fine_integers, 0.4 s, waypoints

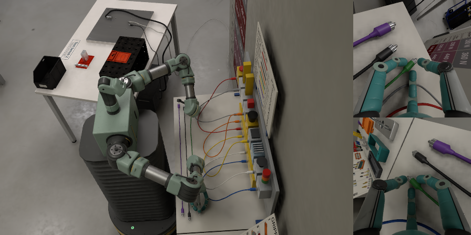R 396 -341 819, 0 -75 -66, 0 66 -75, 25, tips 0 -21 147, 18 9 146, -19 9 146. L 396 371 819, 0 74 -67, 0 67 74, 26, tips 0 22 147, 18 -10 146, -19 -9 146. Base. Camera 447 -1100 2553, -7 62 -78, 99 -2 -11
39600,-34085,81870,-15,-28661,12859,2516,0,-2091,14657,1825,873,14628,-1861,882,14621,39557,37109,81909,-46,-28694,-12710,2649,0,2167,14660,1850,-992,14564,-1906,-901,14641,0,0,0

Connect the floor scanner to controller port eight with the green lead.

39448,-34030,81499,-20,-28711,12717,0,0,-1318,14416,974,594,14308,-1001,578,14295,39413,37071,81746,13,-28708,-12857,0,0,1370,14377,974,-527,14277,-965,-601,14235,6,3,-3
